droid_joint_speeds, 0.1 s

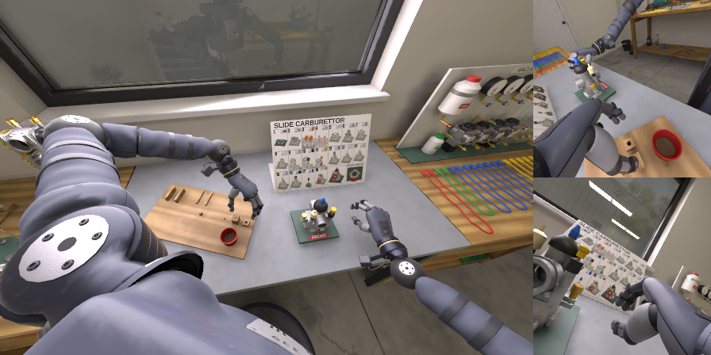R joints 46 43 -85 99 -61 -24 129, 566 -48 73, 50 51 -70, 63 34 70, 23, tips 15 28 124, 24 66 125, 6 66 126, -10 40 66, -21 39 60. L joints 86 76 -115 106 128 -57 -57, 348 287 91, -40 -9 -91, -28 96 3, 66, tips 15 -6 124, 24 -87 126, 6 -87 125, -10 -40 66, -21 -39 60. Torso joints 722. Base. Head 32 48. Camera 117 42 632, 56 36 -74, 54 -84 0

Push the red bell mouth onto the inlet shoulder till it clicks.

[0.00, 0.00, 0.00, 0.01, 0.01, 0.00, -0.01, 0.76, 0.000, 0.000, 0.000, 0.000, 0.000, 0.000, 0.000, 0.000, 0.000, 0.000, 0.000, 0.000, 0.000, 0.000, 0.000, -0.06, -0.11, -0.10, 0.03, 0.01, -0.33, -0.48, 0.31, 0.000, 0.000, 0.000, 0.000, 0.000, 0.000, 0.000, 0.000, 0.000, 0.000, 0.000, 0.000, 0.000, 0.000, 0.000, -0.001, 0.000, 0.000, 0.00, 0.00, 0.00]
